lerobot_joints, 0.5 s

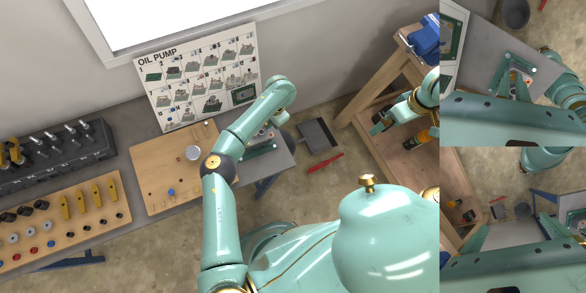R joints 59 93 -39 135 141 -120 84, 310 -381 236, 0 0 -100, 0 100 0, 110. L joints 81 -12 -81 54 105 -111 -155, 505 -96 91, 0 1 -100, -97 -25 0, 12. Torso joints 326. Base. Camera 189 211 953, 33 -13 -94, -38 -93 0
{"right_j1.pos": 58.6, "right_j2.pos": 93.2, "right_j3.pos": -39.2, "right_j4.pos": 134.6, "right_j5.pos": 141.0, "right_j6.pos": -120.1, "right_j7.pos": 83.9, "right_grip.pos": 100, "left_j1.pos": 81.1, "left_j2.pos": -11.7, "left_j3.pos": -80.6, "left_j4.pos": 54.2, "left_j5.pos": 105.4, "left_j6.pos": -111.1, "left_j7.pos": -154.9, "left_grip.pos": 11, "t1.pos": 326.5, "forward.pos": 0.0, "left.pos": 0.0, "turn_left.pos": 0.0}

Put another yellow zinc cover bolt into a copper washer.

{"right_j1.pos": 58.7, "right_j2.pos": 93.2, "right_j3.pos": -39.1, "right_j4.pos": 134.6, "right_j5.pos": 141.0, "right_j6.pos": -120.1, "right_j7.pos": 83.9, "right_grip.pos": 100, "left_j1.pos": 81.2, "left_j2.pos": -11.9, "left_j3.pos": -80.8, "left_j4.pos": 53.8, "left_j5.pos": 105.7, "left_j6.pos": -110.8, "left_j7.pos": -151.2, "left_grip.pos": 24, "t1.pos": 326.4, "forward.pos": 0.0, "left.pos": 0.0, "turn_left.pos": 0.0}
